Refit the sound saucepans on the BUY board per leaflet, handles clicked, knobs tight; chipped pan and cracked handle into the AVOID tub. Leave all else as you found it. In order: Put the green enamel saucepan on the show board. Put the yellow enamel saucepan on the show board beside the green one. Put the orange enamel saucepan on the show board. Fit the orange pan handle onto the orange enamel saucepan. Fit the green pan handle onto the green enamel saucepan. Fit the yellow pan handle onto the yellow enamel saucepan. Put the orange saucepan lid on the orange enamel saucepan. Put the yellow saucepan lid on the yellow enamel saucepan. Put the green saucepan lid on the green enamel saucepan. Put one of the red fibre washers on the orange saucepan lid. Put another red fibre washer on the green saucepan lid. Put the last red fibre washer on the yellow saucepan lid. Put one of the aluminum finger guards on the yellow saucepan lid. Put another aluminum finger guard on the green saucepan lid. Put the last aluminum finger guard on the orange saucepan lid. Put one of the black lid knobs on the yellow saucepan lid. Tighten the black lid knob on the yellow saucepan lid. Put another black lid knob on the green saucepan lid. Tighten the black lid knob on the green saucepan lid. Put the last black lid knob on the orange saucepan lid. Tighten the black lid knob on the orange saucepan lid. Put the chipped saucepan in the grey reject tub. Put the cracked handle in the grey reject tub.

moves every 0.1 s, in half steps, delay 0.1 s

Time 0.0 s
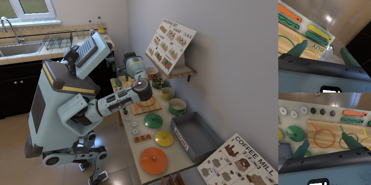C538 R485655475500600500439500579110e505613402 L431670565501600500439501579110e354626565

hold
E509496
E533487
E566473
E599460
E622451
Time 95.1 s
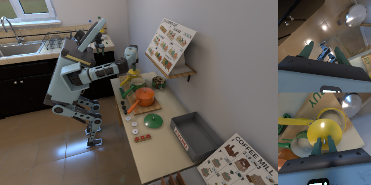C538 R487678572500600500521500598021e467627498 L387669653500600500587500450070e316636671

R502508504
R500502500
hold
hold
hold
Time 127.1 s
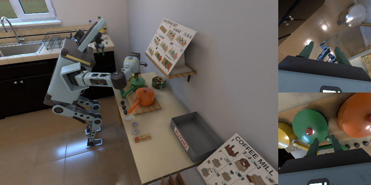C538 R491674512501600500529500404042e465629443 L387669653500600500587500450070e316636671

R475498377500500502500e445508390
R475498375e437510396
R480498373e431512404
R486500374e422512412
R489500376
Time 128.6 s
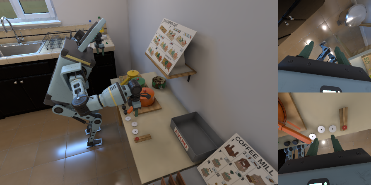C538 R495676412500600501528501404042e421637398 L387669653500600500587500450070e316636671

R513568400
R507582410
R502578432
R501562458
R503542482
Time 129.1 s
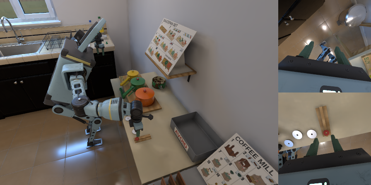C538 R497695391500600500528501404042e420639398 L387669653500600500587500450070e316636671

R502520494
hold
hold
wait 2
R500520504500500500494
R500538506
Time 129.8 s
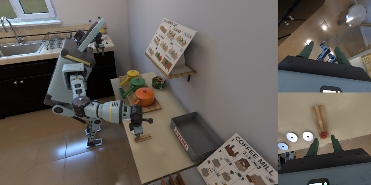C538 R497698390501600500528500404042e420639398 L387669653500600500587500450070e316636671

R500544504
R500538502
R500522502
hold
hold
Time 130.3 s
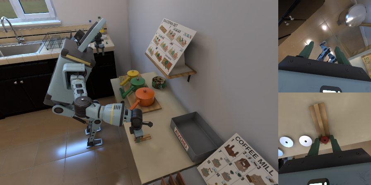C538 R497707391500600500528500404036e421640398 L387669653500600500587500450070e316636671

R500498500500500500464
hold
hold
hold
hold
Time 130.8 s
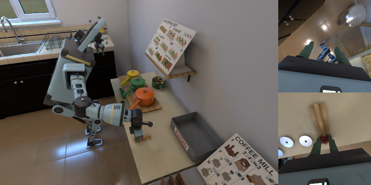C538 R497707391500600500528500404025e421640398 L387669653500600500587500450070e316636671

hold
R500476502
R500450510
R497432540
R494426572
R491430594
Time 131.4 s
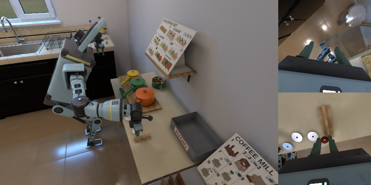C538 R496691402501600500528500404025e419638397 L387669653500600500587500450070e316636671

R491442606
R491460614
R491474620
R489484624
R489490624
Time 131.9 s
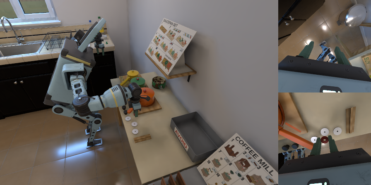C538 R494683431500600499528499404025e424638399 L387669653500600500587500450070e316636671

R489494624
R489494624e555496530
R489492622e559492538
R489490622e563496546
R489494624e567496552
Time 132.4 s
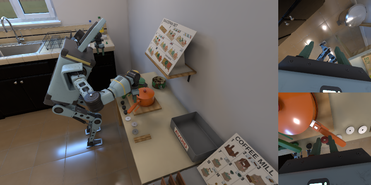C538 R490681465500600499528499404025e439638409 L387669653500600500587500450070e316636671

R489494622e568496562
R489492622
R489492622
R489494622
R489492622
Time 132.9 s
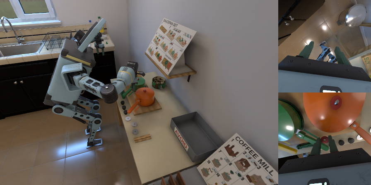C538 R487679499500600499529499404025e458637429 L387669653500600500587500450070e316636671

R489492622e551486597
R489492622
R489492622
R489494622
R491492622
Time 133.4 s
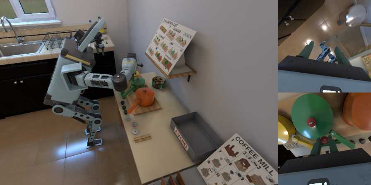C538 R484676536499600499529499404025e469634458 L387669653500600500587500450070e316636671

R489492622
R489492622
R489492622
R491492620
R491496610
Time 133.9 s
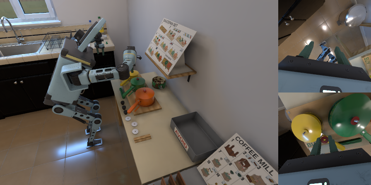C538 R481674566499600499529499404025e469632491 L387669653500600500587500450070e316636671

R494506580
R497514546
R499514518
R502508504
R502504500
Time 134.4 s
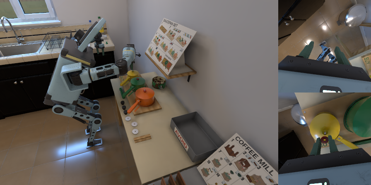C538 R480677578499600500529500404025e466633503 L387669653500600500587500450070e315636671

R500504500
hold
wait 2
R502500500
R508502500500500498500
R510504500
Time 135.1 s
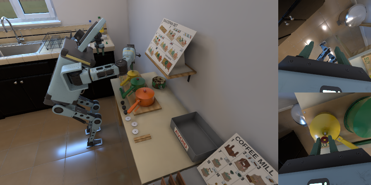C538 R481677578500600500529500404025e466633503 L387669653500600500587500450070e315636671

R510504498
R510504498
R512504500
R510504500
R502504500
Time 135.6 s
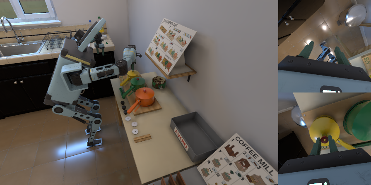C538 R483678578500600500529500404025e466633504 L387669653500600500587500450070e315636671

R498504500
R496506500
R498508498
R500508498
R500510500
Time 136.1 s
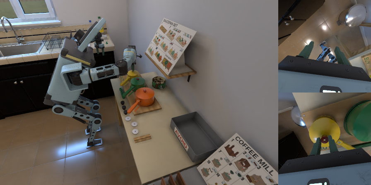C538 R483680578500600500529500404025e466634503 L387669653500600500587500450070e315636671

R500512500
R500512500
R500510500
R500512500
R500510500
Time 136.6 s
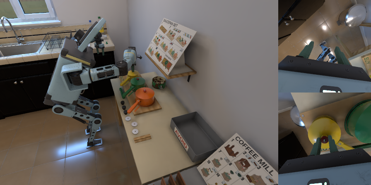C538 R483683578500600500529500404025e466636503 L387669653500600500587500450070e315636671

R500506500
hold
hold
R500502500500500500511
hold
hold
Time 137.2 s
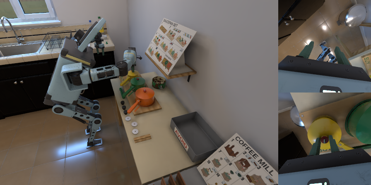C538 R483684578500600500529500404036e466636503 L387669653500600500587500450070e315636671

hold
R500492500
R500470498
R498452484502498498518
R498454442506494494500e520472425
R497468402508490492500e527484381 Le500500498
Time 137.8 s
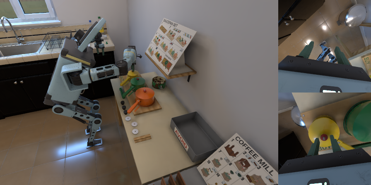C538 R483677575502600501530501405044e468632496 L387669653500600500587500450070e315635671

R493482382510488492500
R491492378508488492500
R491492378508488492500
R491498378508488492500
R493500378508490492500
